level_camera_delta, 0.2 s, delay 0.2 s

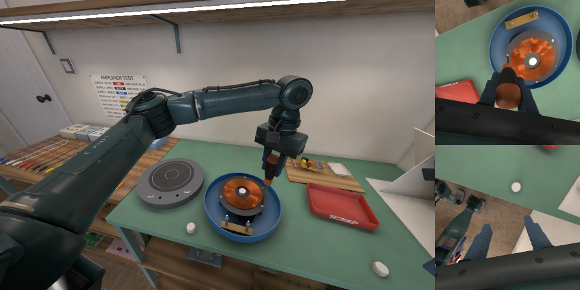R 410 312 116, 1 100 -1, 95 0 32, 56. L 155 270 321, -1 100 0, -68 -1 74, 29. Base. Camera 487, 0 51 86, 100 0 0

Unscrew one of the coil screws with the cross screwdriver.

R500500500 L500507500500486500471 B500500500
